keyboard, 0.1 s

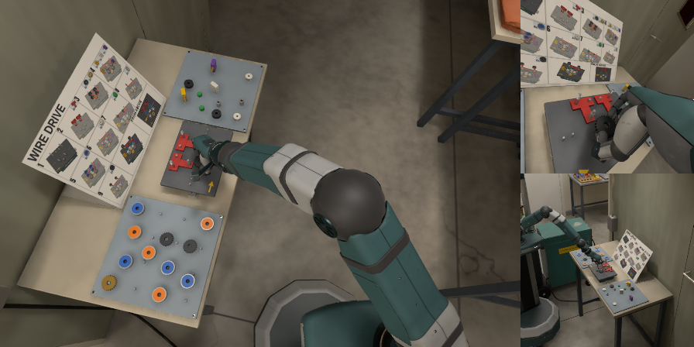R -135 869 406, -23 97 -9, -41 -2 91, 20, tips 17 22 107, 17 70 108, 6 45 63. Base. Camera 1827, 4 92 39, 100 -5 0

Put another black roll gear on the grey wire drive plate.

> f1 k1 e2 j1 x15
